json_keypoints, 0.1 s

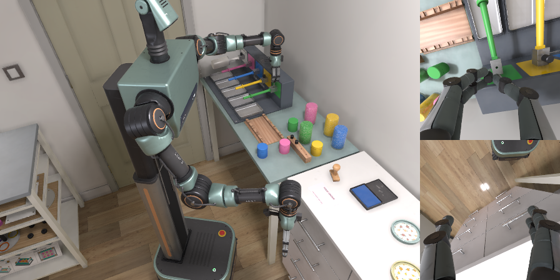R 508 -245 931, 0 0 -100, 0 100 0, 126, tips 0 -75 146, 12 74 147, -12 74 147. L 403 658 1040, -1 -3 -100, -27 96 -3, 7, tips 0 12 145, 12 -11 147, -12 -12 146. Base. Camera 474 -889 1976, -23 71 -66, 97 22 -10
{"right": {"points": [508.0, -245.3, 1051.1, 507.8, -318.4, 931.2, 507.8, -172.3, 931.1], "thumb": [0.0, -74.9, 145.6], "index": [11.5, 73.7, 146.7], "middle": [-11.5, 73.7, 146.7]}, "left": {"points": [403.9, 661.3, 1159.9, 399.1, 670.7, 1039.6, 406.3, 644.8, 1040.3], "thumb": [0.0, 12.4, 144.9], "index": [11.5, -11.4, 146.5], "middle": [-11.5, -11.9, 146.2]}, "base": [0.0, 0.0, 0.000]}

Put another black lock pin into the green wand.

{"right": {"points": [508.2, -245.7, 1050.9, 508.1, -318.8, 930.9, 508.1, -172.7, 930.9], "index": [11.5, 73.6, 146.8], "middle": [-11.5, 73.6, 146.8]}, "left": {"points": [397.0, 678.5, 1154.2, 394.7, 685.1, 1034.0, 400.5, 665.9, 1034.5], "thumb": [0.0, 5.9, 142.2], "index": [11.5, -6.1, 144.5], "middle": [-11.5, -6.8, 144.2]}}
